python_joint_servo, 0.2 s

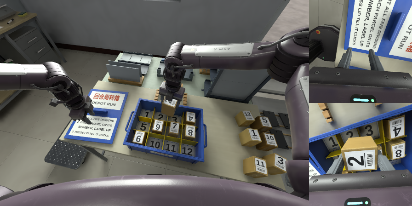R joints 101 20 -114 88 -70 11 2, 509 -81 984, 0 0 -100, -40 -92 0, 71. L joints -53 128 27 111 -52 10 49, 433 324 962, 0 0 -100, 100 0 0, 40. Torso joints 813. Base. Head 0 54. Camera 130 1 1514, 58 0 -81, 0 -100 0
right.servo_j([1.767, 0.345, -1.998, 1.538, -1.217, 0.192, 0.027])
right.gripper.move(0.071)
left.servo_j([-0.922, 2.236, 0.463, 1.932, -0.913, 0.170, 0.863])
left.gripper.move(0.040)
torso.move(0.813)
base.move(0.000, 0.000, 0.000)
head.move(-0.001, 0.943)

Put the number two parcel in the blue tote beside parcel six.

right.servo_j([1.764, 0.240, -2.011, 1.440, -1.201, 0.226, -0.095])
right.gripper.move(0.066)
